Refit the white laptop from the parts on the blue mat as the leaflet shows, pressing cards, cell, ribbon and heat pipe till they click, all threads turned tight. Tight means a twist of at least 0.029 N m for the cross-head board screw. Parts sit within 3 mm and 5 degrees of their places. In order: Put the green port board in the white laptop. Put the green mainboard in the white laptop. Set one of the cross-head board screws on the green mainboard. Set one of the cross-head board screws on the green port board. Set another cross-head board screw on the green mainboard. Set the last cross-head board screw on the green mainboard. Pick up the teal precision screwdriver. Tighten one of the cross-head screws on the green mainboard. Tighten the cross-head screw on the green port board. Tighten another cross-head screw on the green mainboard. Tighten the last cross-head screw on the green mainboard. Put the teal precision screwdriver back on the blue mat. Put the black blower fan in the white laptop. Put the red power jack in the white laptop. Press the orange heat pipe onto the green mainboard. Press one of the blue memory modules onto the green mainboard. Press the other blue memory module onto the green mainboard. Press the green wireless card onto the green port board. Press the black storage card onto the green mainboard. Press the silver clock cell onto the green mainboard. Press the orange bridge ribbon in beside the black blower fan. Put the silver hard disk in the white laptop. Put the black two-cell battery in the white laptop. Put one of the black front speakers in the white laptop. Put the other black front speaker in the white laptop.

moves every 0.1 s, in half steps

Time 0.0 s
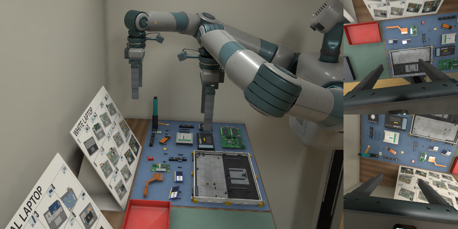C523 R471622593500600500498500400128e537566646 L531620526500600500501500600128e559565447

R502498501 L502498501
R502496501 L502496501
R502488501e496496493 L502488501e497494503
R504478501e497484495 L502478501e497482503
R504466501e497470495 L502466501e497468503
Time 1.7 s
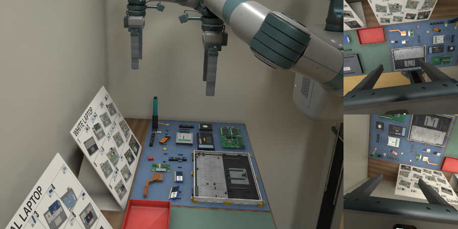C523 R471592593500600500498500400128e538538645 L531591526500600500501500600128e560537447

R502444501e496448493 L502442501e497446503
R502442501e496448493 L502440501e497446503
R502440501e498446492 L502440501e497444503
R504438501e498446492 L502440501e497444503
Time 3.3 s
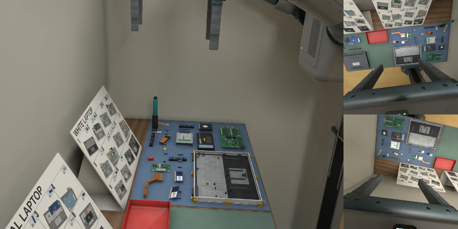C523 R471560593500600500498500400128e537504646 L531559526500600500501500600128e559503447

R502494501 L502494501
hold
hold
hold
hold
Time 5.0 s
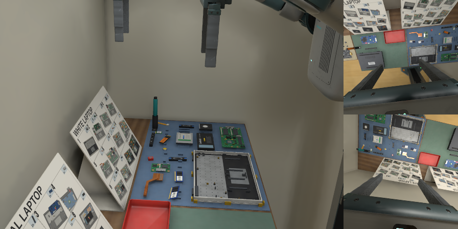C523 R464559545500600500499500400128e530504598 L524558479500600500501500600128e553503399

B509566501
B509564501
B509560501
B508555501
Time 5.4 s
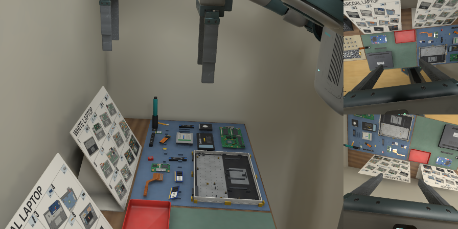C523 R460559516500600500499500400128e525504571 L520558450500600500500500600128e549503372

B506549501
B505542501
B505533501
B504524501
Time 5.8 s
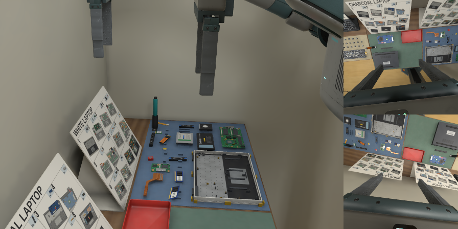C523 R457559496500600500500500400128e523504553 L518558430500600500500500600128e547503354

B502515500
hold
hold
hold
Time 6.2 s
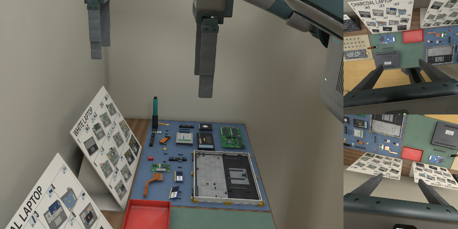C523 R456559495500600500500500400128e522504549 L518558429500600500500500600128e546503350

hold
hold
hold
hold
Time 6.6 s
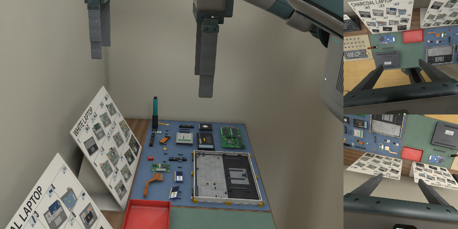C523 R456559494500600500500500400128e522504548 L517558428500600500500500600128e547503350

hold
hold
hold
E490500
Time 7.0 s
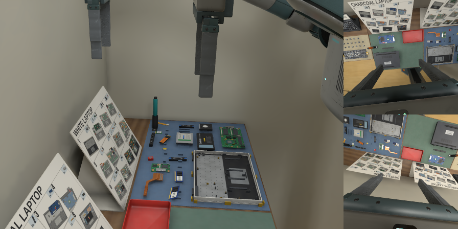C523 R456559495500600500500500400128e522504548 L518558428500600500500500600128e547503350

E465502
E431503
E401505
E385505
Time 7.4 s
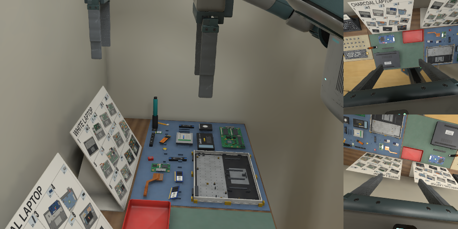C523 R456559494500600500500500400128e522504548 L517558428500600500500500600128e547503350

E389505
E413504
E447502
hold
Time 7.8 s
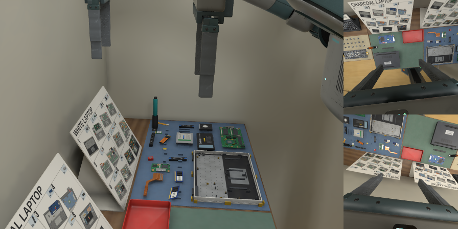C523 R456559495500600500500500400128e522504548 L518558428500600500500500600128e547503350

hold
hold
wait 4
R504500498
R505504494496502499500
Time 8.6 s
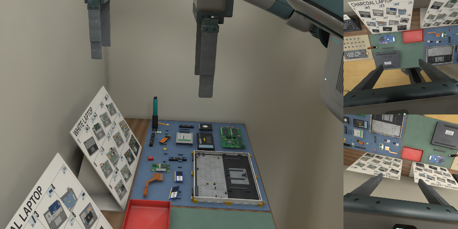C523 R456559495500600500500500400128e522504548 L517558428500600500500500600128e547503350

R507510485488504498500
R507516475484506497500e495516503
R510520465478510495500e495518509
R514524454472512493500e496520512
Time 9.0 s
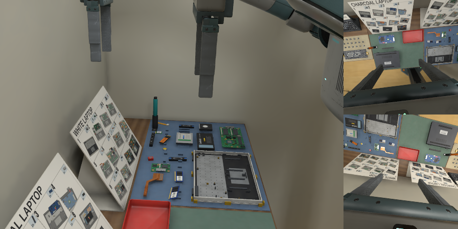C523 R457562491502600493497493400128e522505550 L517558428500600500500500600128e547503350

R517526444465516492500e492526519
R520526434460520489500e494532523
R523522426454524486500e493536531
R525516418449528480500e496536530
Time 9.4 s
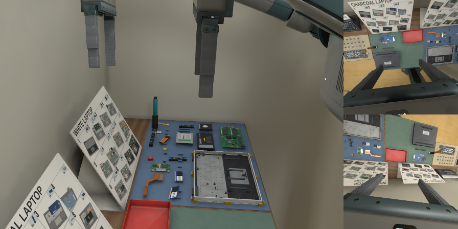C523 R460566480505596473486474404128e521509554 L517558428500600500500500600128e547503350

R525508415445534476500e496544537
R526500413441540471500e496546540
R523490414438546465500e498552547
R520478418436550459500e500554548
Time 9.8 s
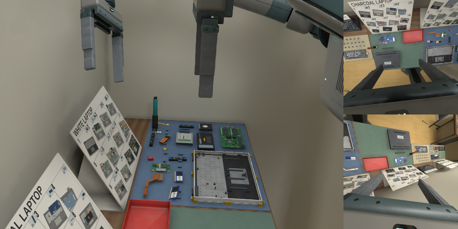C523 R463567466510582444462451422128e521515561 L517558428500600500500500600128e547503350

R510468426433556449500e501556550
R499458438434562442500e504558552
R486454453433566433500e508564557
R471454472434570426500e511566560
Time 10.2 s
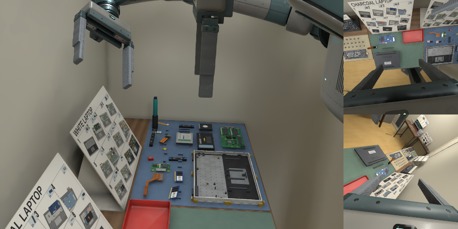C523 R464562455507554416426447459128e522523570 L517558428500600500500500600128e547503350

R458458492434572419500e512568558
R442468515437576413500e518568563
R429486538439578407500e521572563
R421508560442580400500e524568563 Le497500503
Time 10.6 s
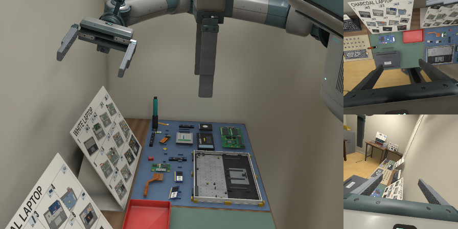C523 R455557455487523404402483509128e525532580 L517558428500600500500500600128e547503350

R419540581444580394500e528568561 Le499502502
R423570599447580391500e531564561
R434602614452580387500
R453634626456580385500
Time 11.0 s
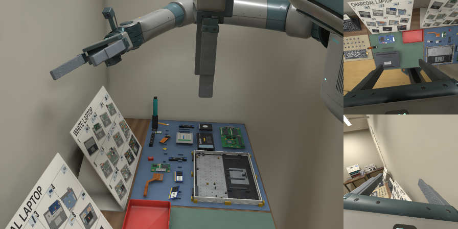C523 R442565469455513412425547546128e530541591 L518558428500600500500500600128e547503350

R476662632462580385500
R505684637468578384500
R535696638473578386500e543544552
R563702638480576391500e544540551
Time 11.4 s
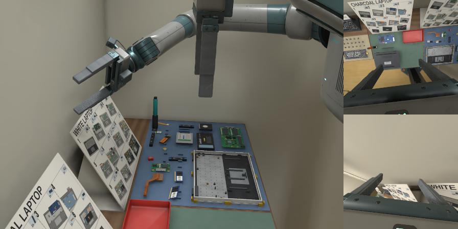C523 R440593491435535432493586551128e537550601 L517558429500600500500500600128e547503350

R587698634487572398500e542540544
R604686632496566407500e540532540
R616668630503562413500e536526534
R625650626509558422500e535526530
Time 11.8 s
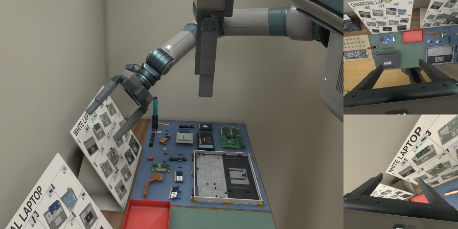C523 R454624512441566454556575536128e544557609 L518558429500600500500500600128e547503350

R628630621514552429500e533520529
R630612612516546436500e530520524
R631594605519542441500e526516521
R630578597520538447500e525518517
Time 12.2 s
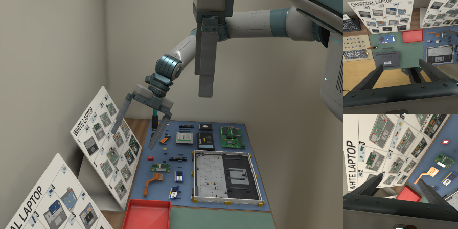C523 R474644531460588474587545520128e550560614 L518558429500600500500500600128e547503350

R625562587520534449500e522516515
R619550578519530454500
R610538571517526460500
R600530560516522464500
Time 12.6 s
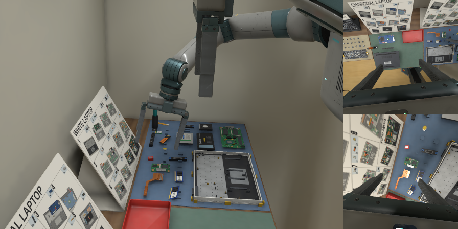C523 R494653545481598489598519507128e555562617 L518558429500600500500500600128e547503350

R587520552514518470500e514508508
R573514540513516474500e511510506
R559508532511512480500
R545506524508508486500
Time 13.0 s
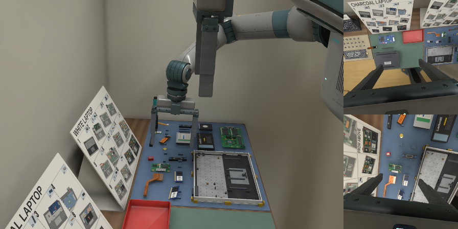C523 R505656552495600497600505498128e558563619 L518558429500600500500500600128e547503350

R532502515506506489500
hold
hold
hold
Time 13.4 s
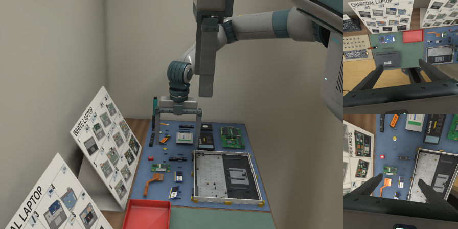C523 R510657554500600500600500495128e558563620 L518558429500600500500500600128e547503350

hold
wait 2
R504496498
hold
hold
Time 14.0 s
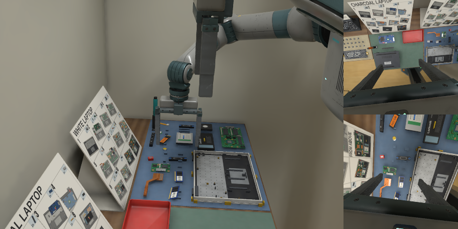C523 R510657554500600500600500495128e558563620 L517558429500600500500500600128e547503350

hold
R490508500504500501460
R476522501510500500460
R452548502521498499467
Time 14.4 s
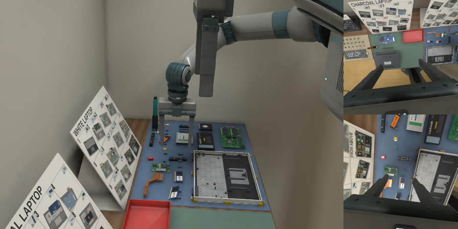C523 R508659555500600503600500495077e557564618 L518558429500600500500500600128e547503350

R435568504528498500500
R432578505530498498500
R441572504526500500500
R462558503517500501500
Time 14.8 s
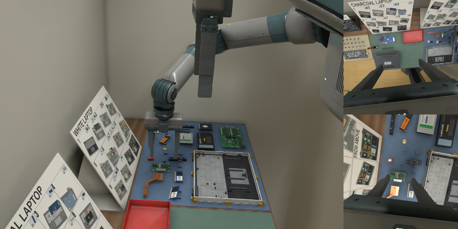C523 R498671555502598518600499496077e546570607 L517558428500600500500500600128e547503350

R479542501
R492524501
hold
R499502502502500501500
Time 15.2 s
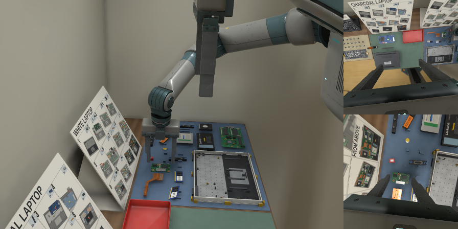C523 R496675555501598520600500496077e544573602 L518558429500600500500500600128e547503350

R502500501
L501500498
R503498500
R503504500
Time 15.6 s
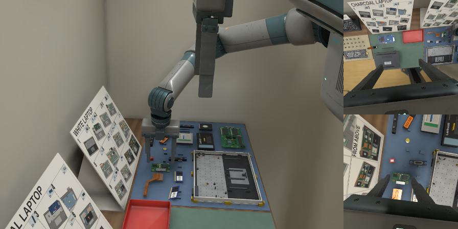C523 R496675555501598521600500496077e544573602 L517558428500600500500500600128e547503350

R503516503
R503526505
R502530507
R502528507
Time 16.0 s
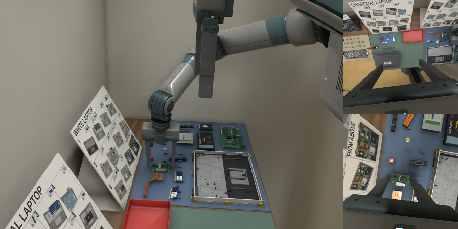C523 R496679556501598521600500496077e544575602 L517558428500600500500500600128e547503350

R502520504
R503514503
hold
hold
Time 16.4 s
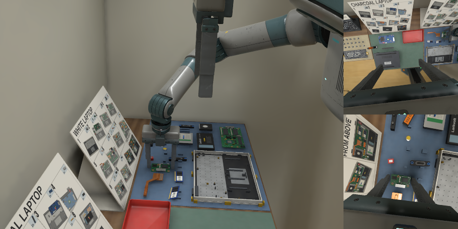C523 R496682557501598521600500496077e544577601 L517558428500600500500500600128e547503350

hold
R500498500500500500489
hold
hold
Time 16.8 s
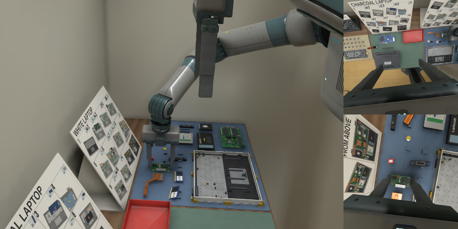C523 R496682557501598521600500496070e544577601 L517558428500600500500500600128e547503350

R503498500
R503498500
R503498500500500500496
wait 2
R503480500
R507460495
R530438478497502500500e502466520
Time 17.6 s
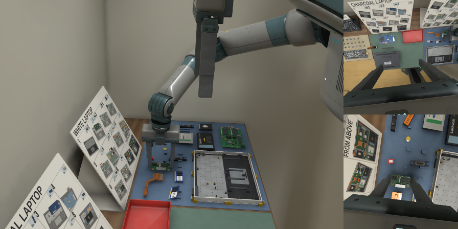C523 R496680557501598521600500496070e544576602 L517558428500600500500500600128e547503350

R560430454494502501500
R596438428490500500500
R622458408487500500500
R635476399487500500500
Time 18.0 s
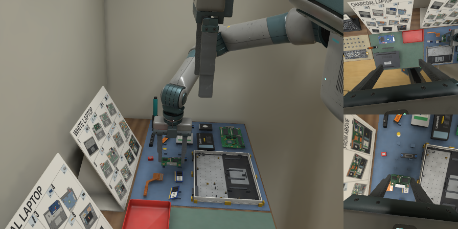C523 R505671549500599517600501495070e546572606 L517558428500600500500500600128e547503350

R641490392486500499500
R642500391486500499500
R642508391486500499500e500552472
R638516395486502499500e498558465
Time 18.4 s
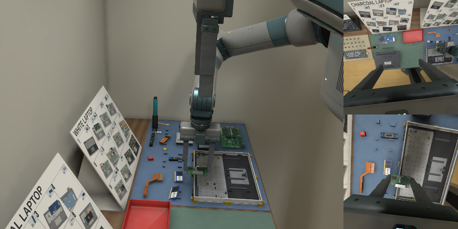C523 R530670530500600509600501495070e548579604 L517558428500600500500500600128e547503350

R631520400486500499500
R616524413487500500500
R593524429490500500500
R563526453
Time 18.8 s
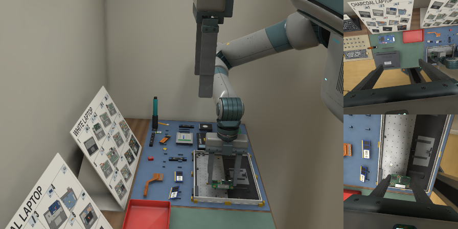C523 R549673516500600502600501495070e548589597 L517558428500600500500500600128e547503350

R536526475496500499500
R518520491
hold
R503504500
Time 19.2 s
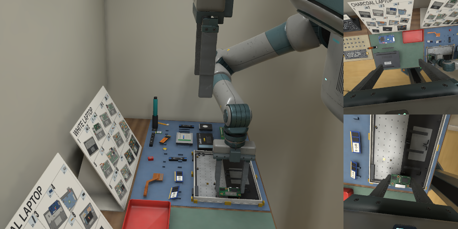C523 R554677513500600500600500495070e549593595 L517558428500600500500500600128e547503350

hold
hold
hold
R503500500
R503506500
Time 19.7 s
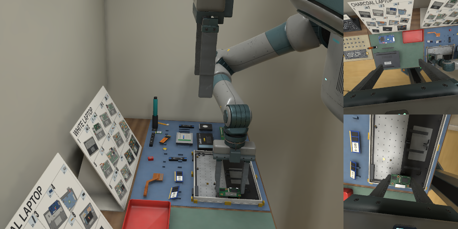C523 R554677513500600500600500495070e549593595 L517558428500600500500500600128e547503350

R503510500
R500512500
R500512500
R500512500
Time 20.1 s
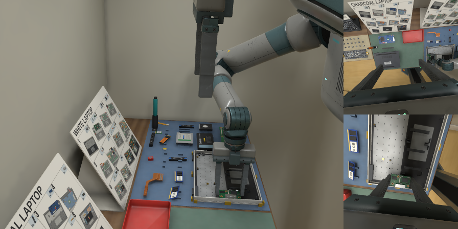C523 R554679513500600500600500495070e549594595 L517558428500600500500500600128e547503350

R502510501
hold
hold
hold
R503502500500500500510
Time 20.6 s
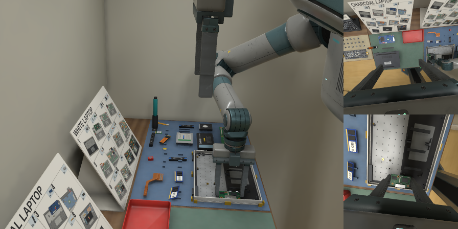C523 R554680513500600500600500495070e550595595 L518558428500600500500500600128e547503350

R503502500500500500504
hold
hold
R502486501
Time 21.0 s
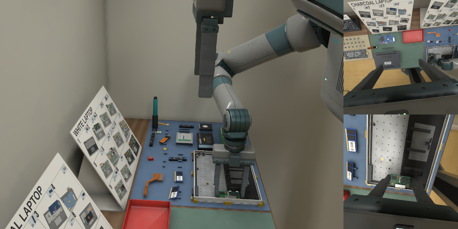C523 R554681513500600500600500495074e550595595 L517558428500600500500500600128e547503350

R502466501
R506450525
R515446571
R526454621e563428613
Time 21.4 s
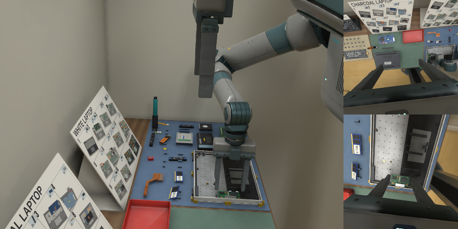C523 R554676514500600500600500495074e551591599 L517558428500600500500500600128e547503350

R534466656e598414640
R537476674500500500503e624404646
R539484678
R538488679
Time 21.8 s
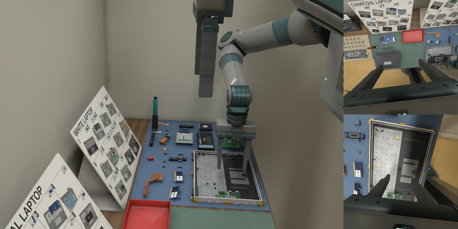C523 R559670542500600500600500495077e568577622 L518558429500600500500500600128e547503350

R538490679
R538494679
R537498681
R537504681
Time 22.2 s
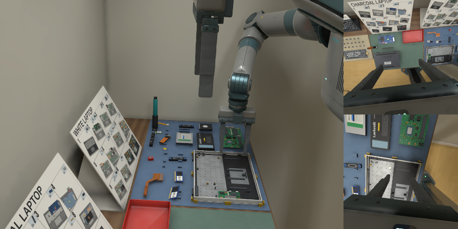C523 R564670567500600500600500495077e595561638 L517558429500600500500500600128e547503350

R538508682
R538512679
R538512677
R533512663
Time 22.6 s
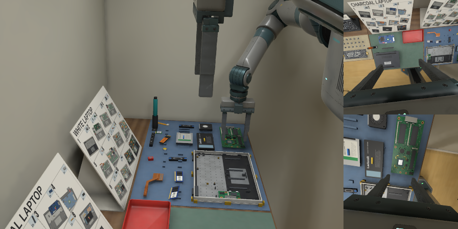C523 R570672600500600500600500495077e617548643 L518558429500600500500500600128e547503350

R530510642502502501500
R523512608
R515514571
R508514538
